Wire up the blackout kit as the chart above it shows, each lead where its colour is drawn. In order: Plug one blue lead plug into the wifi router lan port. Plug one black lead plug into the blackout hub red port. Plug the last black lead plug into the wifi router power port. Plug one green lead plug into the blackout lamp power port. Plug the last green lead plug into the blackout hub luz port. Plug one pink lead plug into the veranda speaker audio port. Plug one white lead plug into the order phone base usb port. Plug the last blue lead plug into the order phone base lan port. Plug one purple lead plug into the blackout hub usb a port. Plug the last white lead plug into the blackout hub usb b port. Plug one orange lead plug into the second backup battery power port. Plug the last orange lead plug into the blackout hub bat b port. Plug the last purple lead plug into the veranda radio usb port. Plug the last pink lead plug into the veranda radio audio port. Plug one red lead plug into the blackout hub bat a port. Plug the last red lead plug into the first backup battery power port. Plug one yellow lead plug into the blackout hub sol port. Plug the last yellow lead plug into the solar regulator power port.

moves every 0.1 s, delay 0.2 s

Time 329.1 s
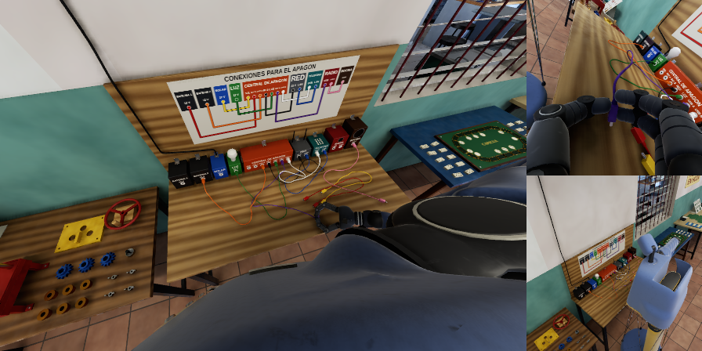C555 R563715338411539522499449586005t500484658i515510660m485513660e675574314 E480554

Rt500499499i500504499m500502499
Rt500493501i500511500m500508499
Rt500492502i500512501m500509500
Rt500493501i500509501
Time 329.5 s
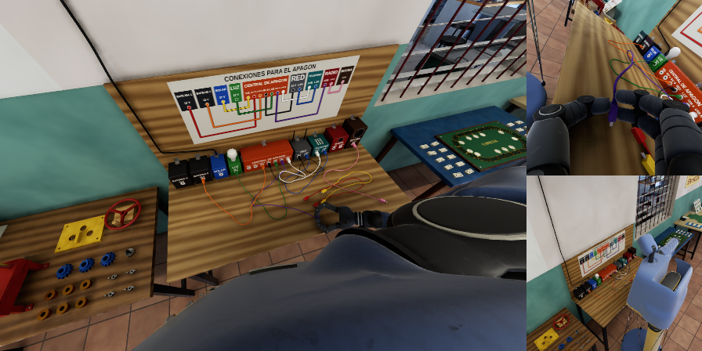C555 R563715338411539522499449586008t500483658i515512659m485515660e675574314 E480554

Rt500497500i500504500
hold
hold
hold
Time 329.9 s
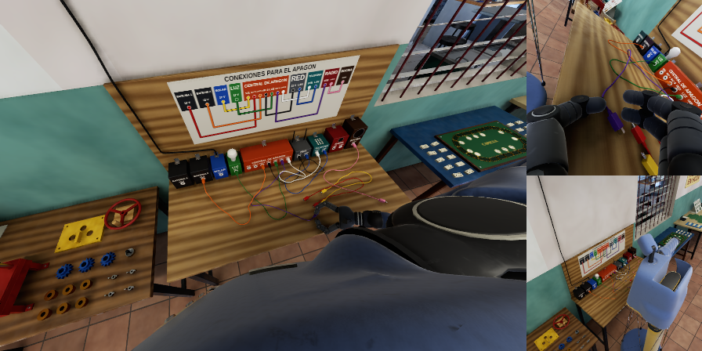C555 R563715338411539522499449586025t500476659i515522660m485522660e675574314 E480554

R499498498
R500498497e501501497
R501498495e502501495
R506496493e502499495
